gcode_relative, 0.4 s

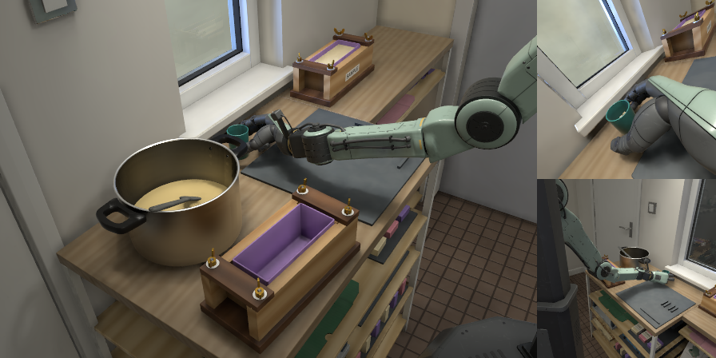R 608 -541 42, 82 -37 -45, -41 -91 0, 79, tips 19 7 149, 31 105 150, 8 105 150, -13 49 80. Base. Camera 757 498 703, -17 -78 -60, -97 24 -4

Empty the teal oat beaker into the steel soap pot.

G91 G1 X0.4 Y-0.3 Z-0.5 A0.0 B0.0 C0.0 S69.8
M100 (thumb) 0.0 5.1 0.0
M100 (index) 0.0 -5.1 0.0
M100 (middle) 0.0 -4.9 0.0
